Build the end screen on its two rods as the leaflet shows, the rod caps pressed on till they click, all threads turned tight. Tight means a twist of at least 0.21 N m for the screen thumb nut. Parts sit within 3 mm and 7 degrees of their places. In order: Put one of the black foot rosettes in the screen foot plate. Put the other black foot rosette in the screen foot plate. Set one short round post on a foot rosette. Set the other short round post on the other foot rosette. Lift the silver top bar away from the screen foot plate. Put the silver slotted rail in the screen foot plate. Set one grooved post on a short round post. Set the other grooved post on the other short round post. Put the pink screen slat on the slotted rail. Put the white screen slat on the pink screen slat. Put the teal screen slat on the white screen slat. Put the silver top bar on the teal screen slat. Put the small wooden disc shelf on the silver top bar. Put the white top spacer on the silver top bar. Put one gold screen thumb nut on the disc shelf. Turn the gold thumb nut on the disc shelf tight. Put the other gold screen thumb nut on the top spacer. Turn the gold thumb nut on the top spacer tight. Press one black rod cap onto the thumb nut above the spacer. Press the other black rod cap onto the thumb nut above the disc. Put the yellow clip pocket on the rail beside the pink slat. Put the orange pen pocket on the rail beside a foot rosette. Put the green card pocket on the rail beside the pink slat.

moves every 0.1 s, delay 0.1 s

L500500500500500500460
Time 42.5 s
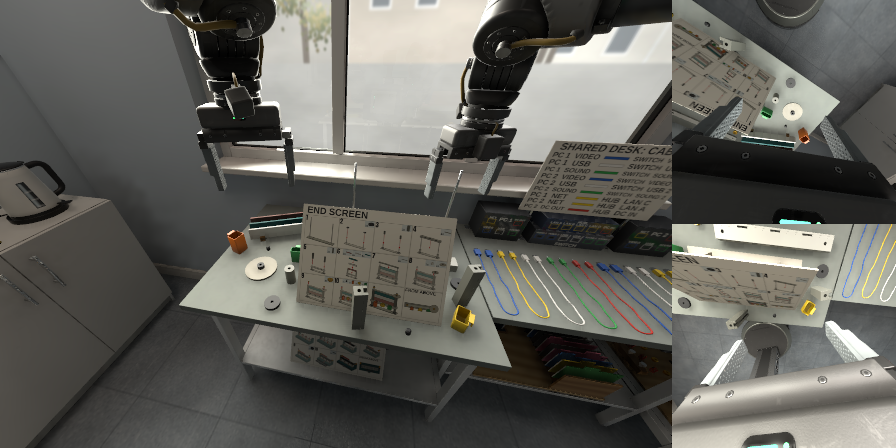C536 R559559354500600500599500513110e590490298 L462550345500600500401500486110e435486284 E492536

R502504498 L499503502501501500460
R504509495 L498509504502502500460
R508519491 L496518509503504500500
R513529487 L494528515505506501474
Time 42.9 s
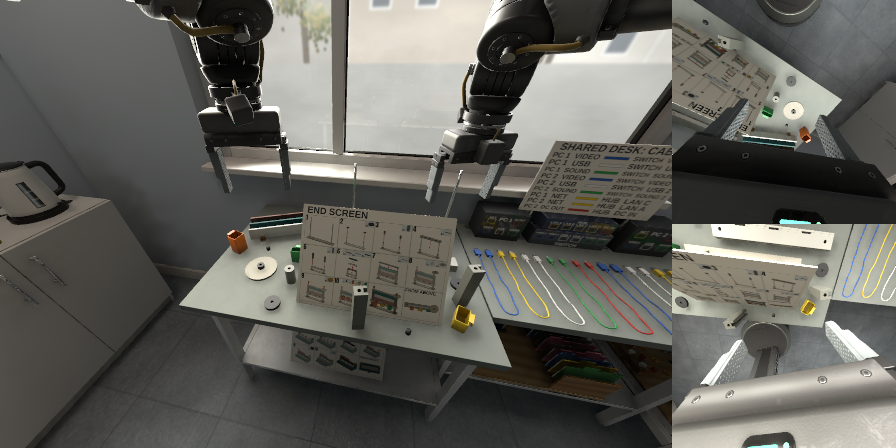C536 R560562353500600500599500514110e592490298 L461553346500600502401500489087e433487285 E492536

R518537483 L492537519508509501500
R521544480e537522497 L491544521510511500500
R521546478e536523497 L489547520511512499500e460525519
R520547477e534525497 L487549516512513499500
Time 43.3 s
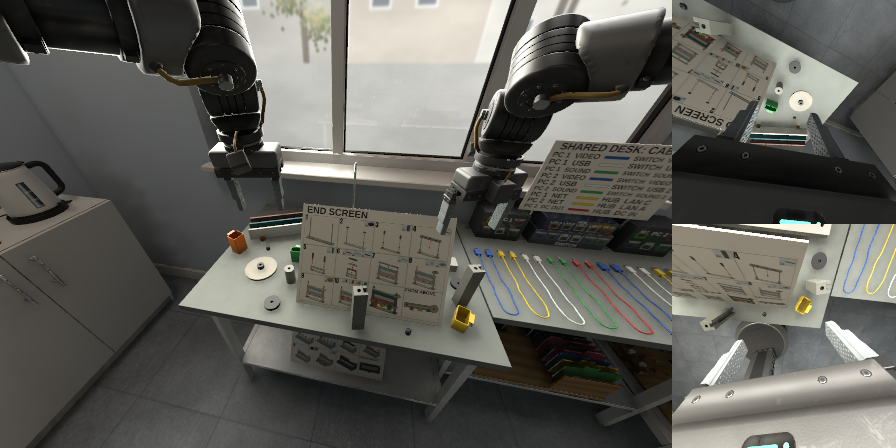C536 R568579345500600500599500514110e606498298 L458569354500599513400500502068e422493291 E492536

R520547477e535533500 L487550512513514499500
R520546477e534538501 L488548506512514498500
R520547477e530536499 L489548502512514497500
R519547477e526532497 L490547499512514497500
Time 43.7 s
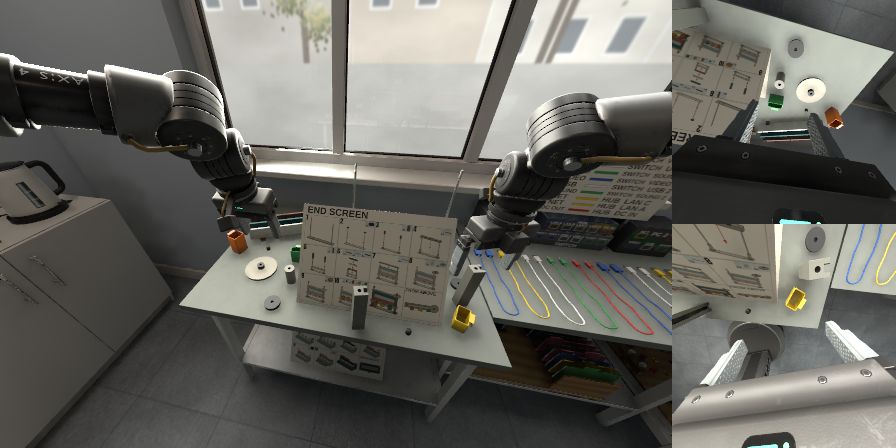C536 R576599335500600500599500513110e621512297 L453590358507595530403500522068e405504297 E492536

R518546476e526537497 L490548496512514496500
R518546475500501500500e526540495 L490548494512514496500
R518547475500503500500e523538493 L491549493511514495500
R517547475500506500500e520541493 L492549493511513494500
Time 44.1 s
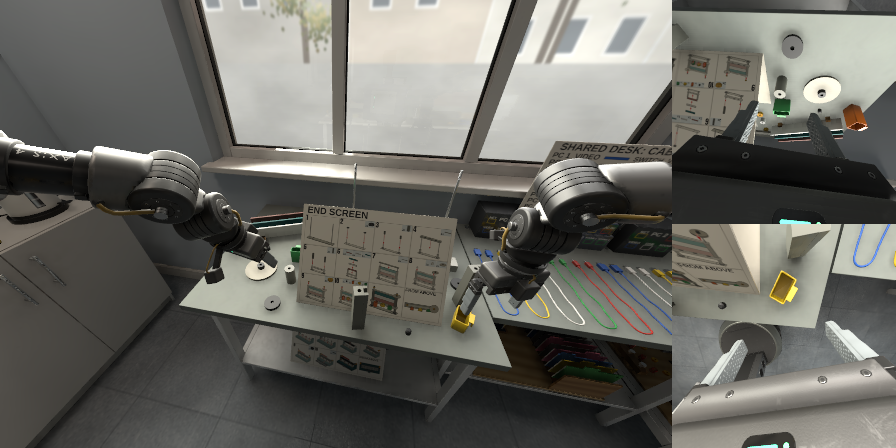C536 R584619325500600500599500513110e632527296 L449611357520588543409500542068e390518300 E492536

R515547474500507500500e520543492 L492549492511513494500e457561495
R514547474500507500500e518543489 L493549492510513494500e457568490
R514547474500507500500e515542487 L493547493508511494500
R513547473500508500500e514541485 L495543495507510495500
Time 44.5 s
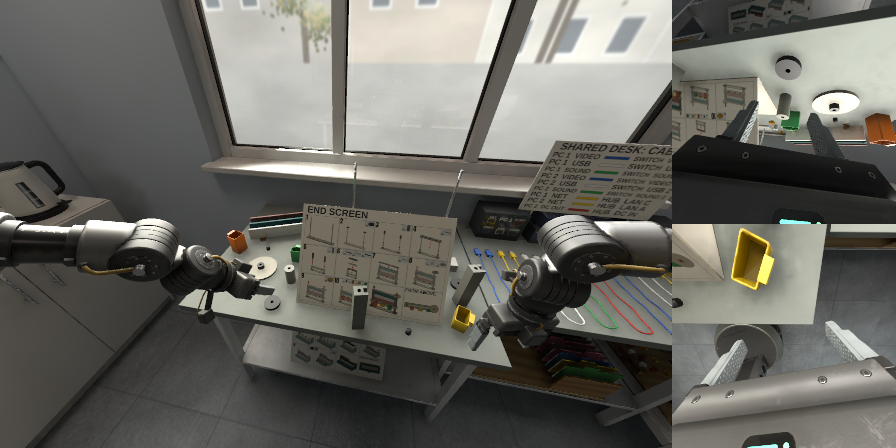C536 R591639314500600500600500503110e640545292 L446631353536579550419500558068e373541298 E492536

R512547472500508500500e512536485 L499532498506508496500
R511548470500508500500e510535483 L501522500504505497500e493519496
R509547470500508500500e509533482 L501512501e497514499
R507547469500509500500e507529484
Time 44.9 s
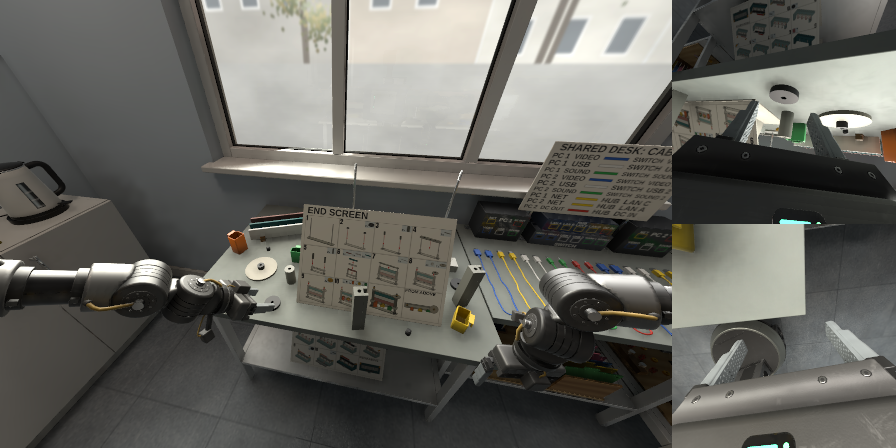C536 R595660302500600500600500491110e645561285 L445644353544573552425500566068e366558295 E492536

R505546469501509500500e504524487
R504546468501509500500e503522489
R503546467500509500500e502522492
R502546468500509500500e499525493
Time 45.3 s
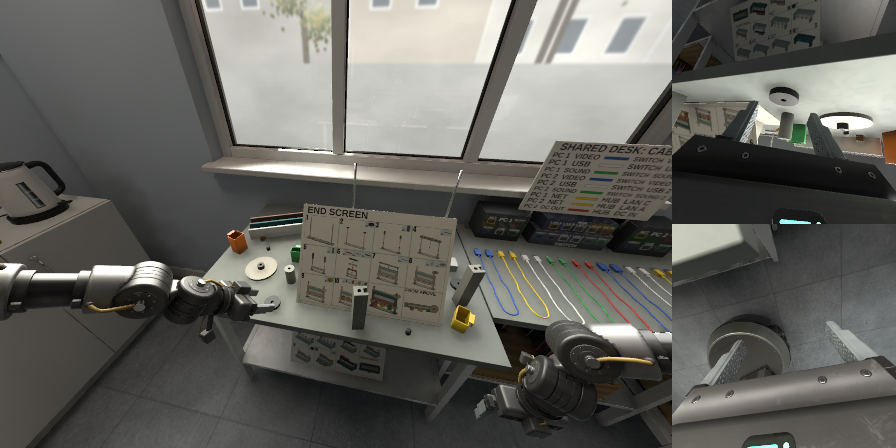C536 R597680289501600500597499478110e647572280 L445644353545573552425500566068e365560295 E492536

R500545468500509501500
R499545467500508501500
R498545467500508500500e494532495
R497545467500509500500e491536495
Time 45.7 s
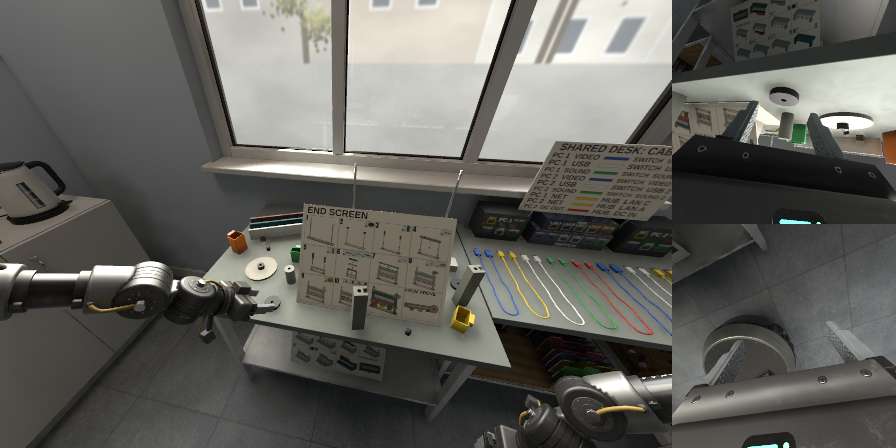C536 R597700276500600500594499466110e645584279 L445645353545573552425500566068e365560295 E492536

R496545467500509501500e488537496
R496546467501508501500e485539496
R496546469501508500500e485540490
R496547470500508500500e484541484
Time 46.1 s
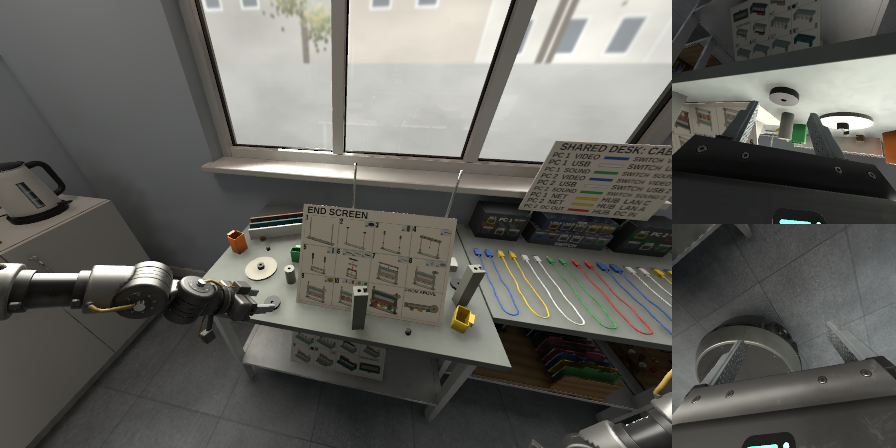C536 R596719262500600500589500454110e640599277 L445644353545573551425500566068e365560294 E492536

R497547472500508500500e481540485
R498549475500507500500e477540487
R500548479500506500500e476537487
R501544483500506500500e477533487
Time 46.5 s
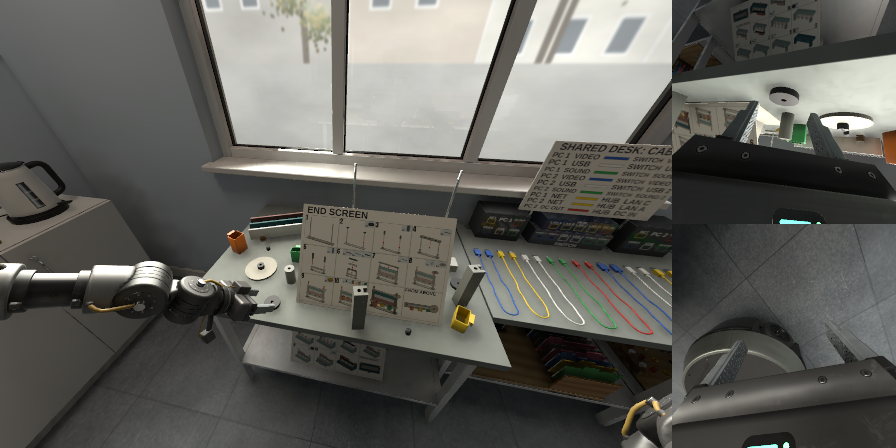C536 R595740251500600500583499444110e632617271 L445644353545573552425500566068e365560295 E492536

R501534489500505500500e481525489
R501524494e486517492
R501513498500501500500e492509496
R500505499e496504499
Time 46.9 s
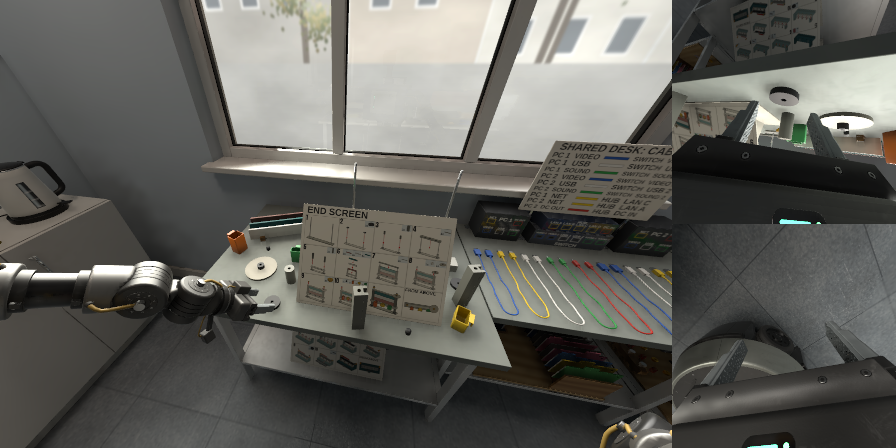C536 R595753246500600500580500440110e624628266 L445644353545573552425500566068e365560295 E492536

hold
hold
L501501500
L503504502
L505508505
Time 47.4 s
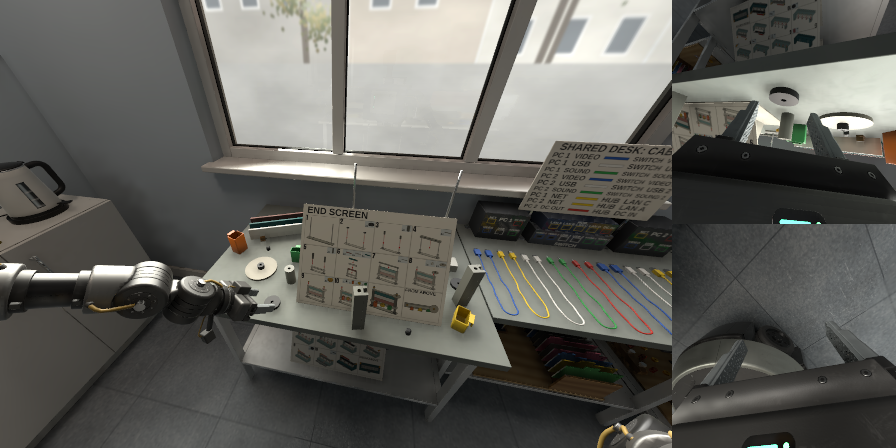C536 R595754246500600500580500440110e623629266 L446645353545573552425500566068e365560295 E492536

L508512508500501500500
L509514510
L508512509
L506509506
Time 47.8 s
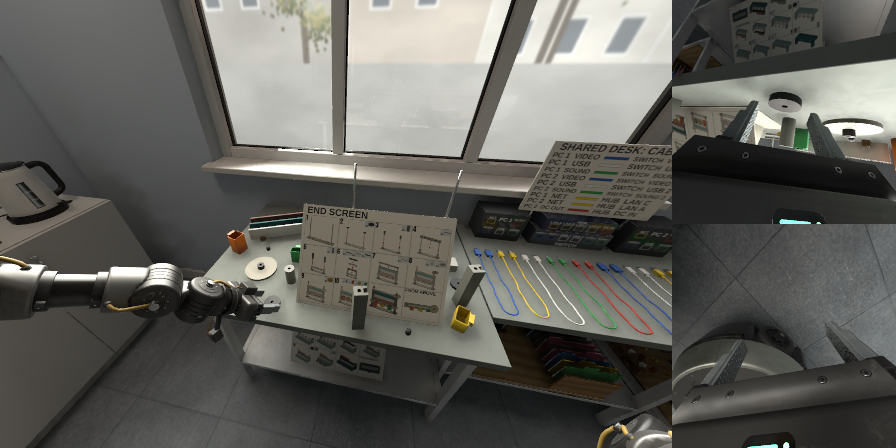C536 R595754246500600500580500440110e623629266 L449649356545573551425500566068e369564298 E492536

L503504503
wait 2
L500500500500500500460
L500500500500500500460
L500500500500500500460
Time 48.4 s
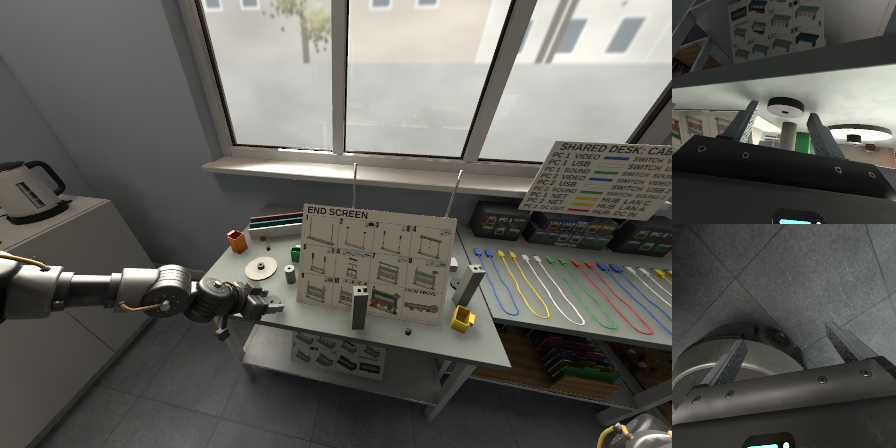C536 R595754246500600500580500440110e623629266 L450652357545573551425500566068e371566299 E492536

hold
L500500500500500500460
L500500500500500500490
L499499500500500500490
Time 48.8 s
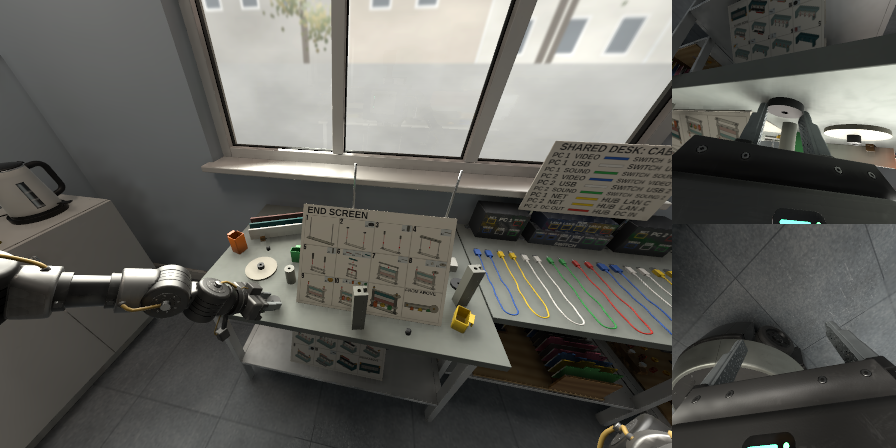C536 R595754246500600500580500440110e623629266 L450652358545573551425500566043e371566299 E492536

L498494498500499500490
L495487497
L488478496500499499500
L480470496501498499500e483477484
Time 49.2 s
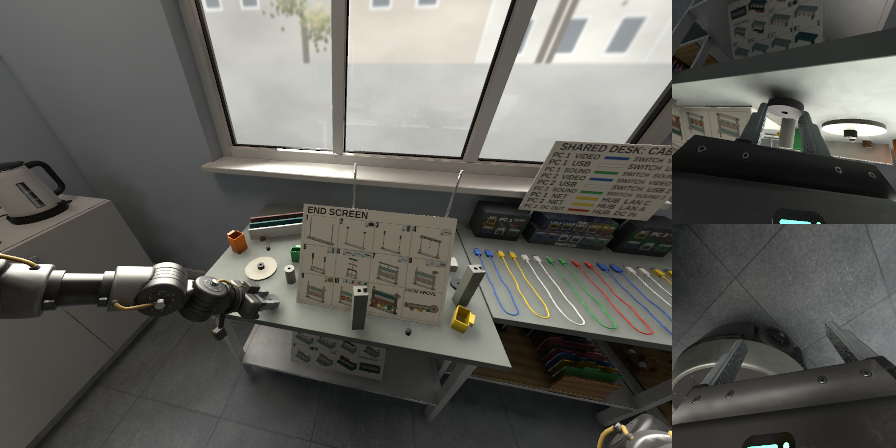C536 R595754246500600500580500440110e623629266 L449648357545573551425500566043e369564298 E492536

L472463496501496499500
L467459497501495499500
L465458498501495499500
L464458498501495499500e478475468
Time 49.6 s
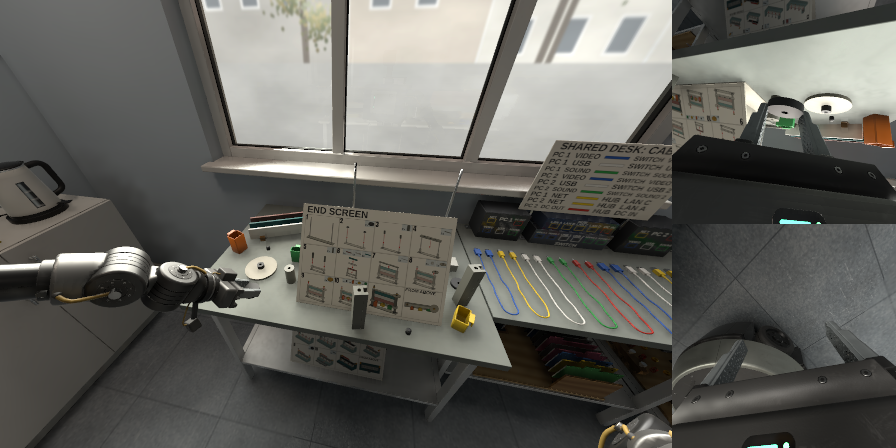C536 R595753246500600500580500440110e623629266 L436632355543571555421500561043e360554289 E492536

L465459498501495499500e481476468
L465459498501495499500e482480467
L465459498501495499500e484484467
L464458498502494499500e486483466
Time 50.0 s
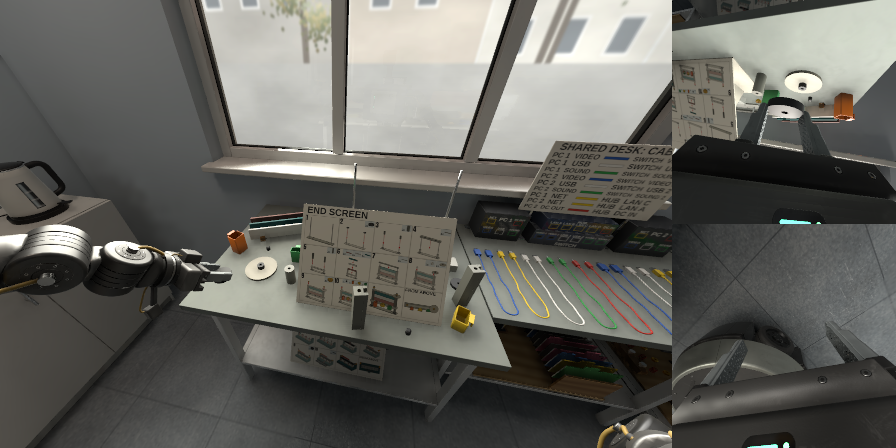C536 R595754246500600500580500440110e623629266 L421615354540570559416501555043e351545275 E492536

L464459497502495500500e488486467
L465459497501495500500
L468462498501496500500
L472468499501496499500
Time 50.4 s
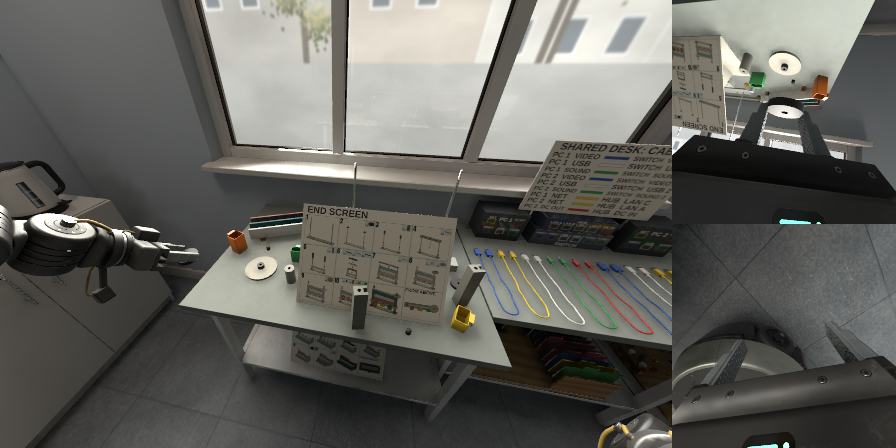C536 R595754246500600500580500440110e623629266 L406597353536568564413500549043e346538261 E492536

L480477499
L487485500500498500500
L494492500
hold
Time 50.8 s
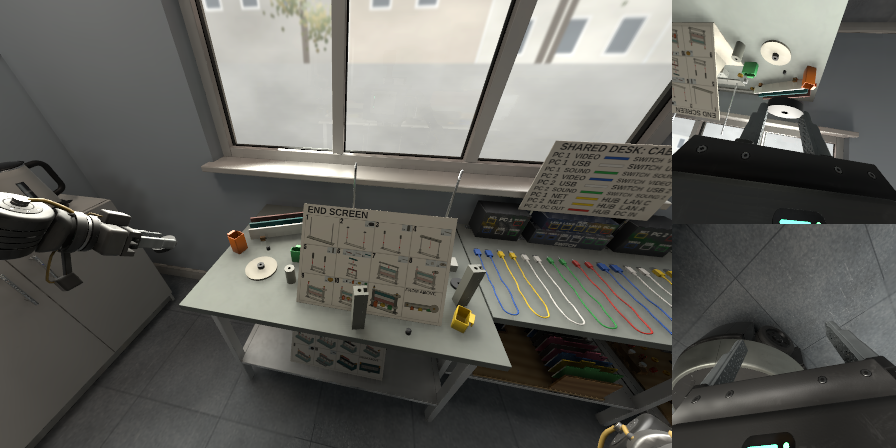C536 R595754246500600500580500440110e623629266 L398588353534567566411500546043e344537254 E492536

hold
hold
R500498500 L501498500
R500492500e500492499 L501492500e501490500
R501484500e500483499 L500483500e500481500
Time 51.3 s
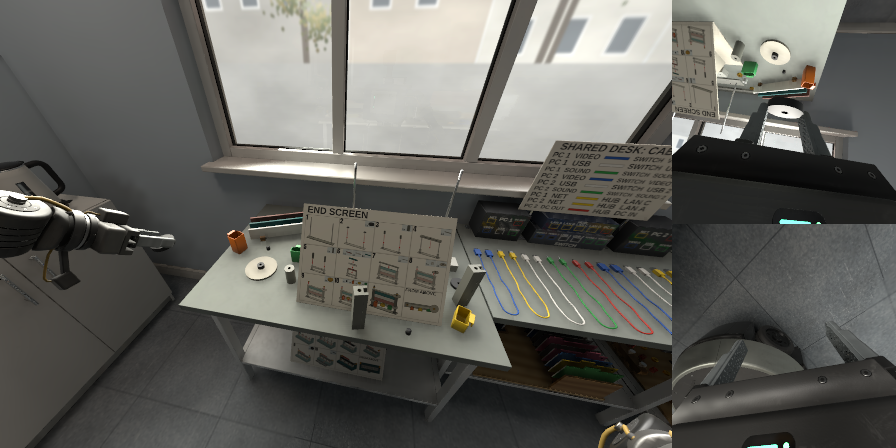C536 R595753246500600500580499440110e623629266 L399587353534568566411500545043e344537254 E492536

R500477499e501477500 L500476500e500476500
R500474499e503476501 L500474500e500477500
R500476500e502477501 L500476500e500478500
R500479500e500479500 L500479500e500479500
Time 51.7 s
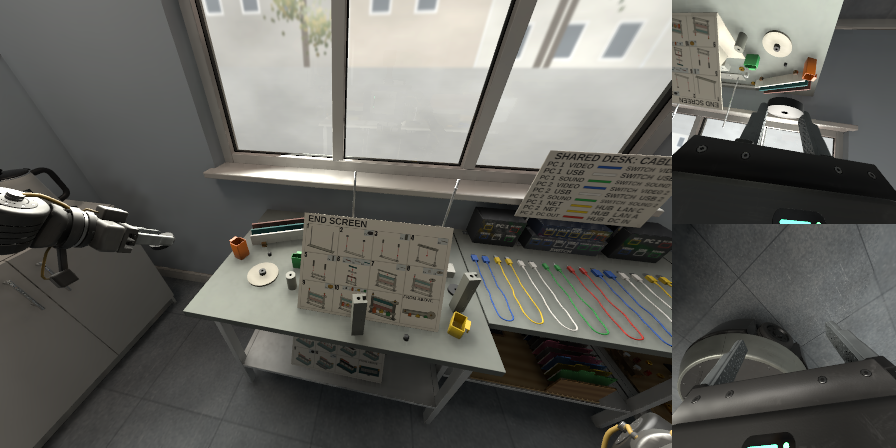C536 R595752246500600500580499440110e624629266 L399586353534568566411500546043e344537254 E492536

R499480500e499480500 L500480500e500480500
R500482500e498481499 L500483500e500481500
R500489500e495487499 L500489500e499485500
hold
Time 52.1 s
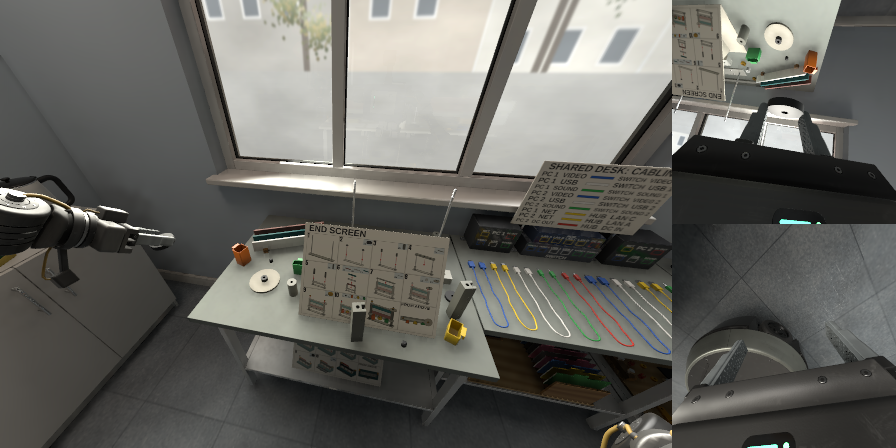C536 R595753246500600500580500440110e624629266 L399587353534568566411500546043e344537254 E492536

L500500500
hold
hold
hold
B503500499
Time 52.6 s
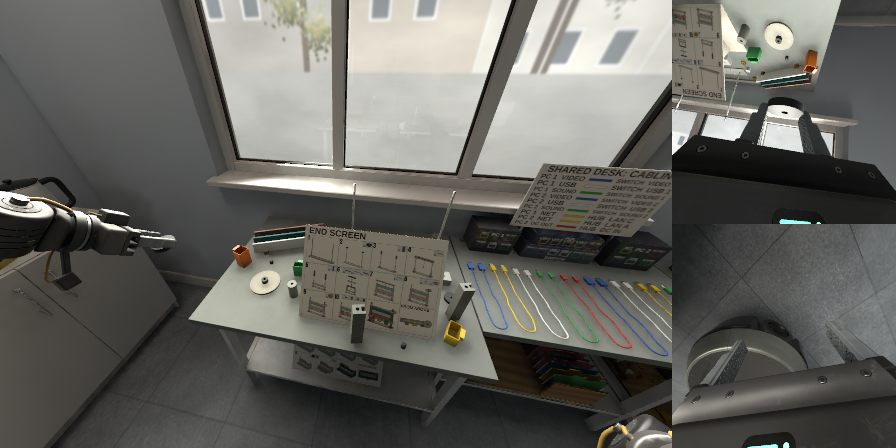C536 R595754246500600500580500440110e623629266 L399588353534568566411500545043e344537254 E492536

B513500497
B527500493
B540500489
B550499485
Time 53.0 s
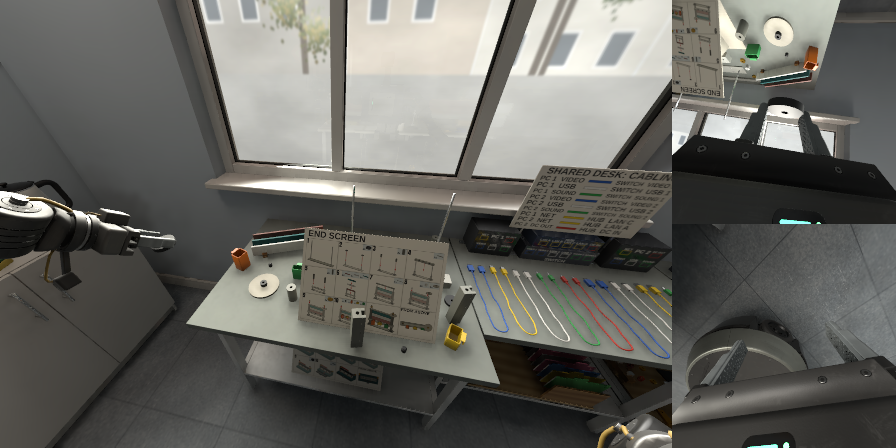C536 R595754247500600500580500440110e623629268 L398587354534567566411500545043e344537256 E492536

B557499483
B561499484
B561499485
B556499485
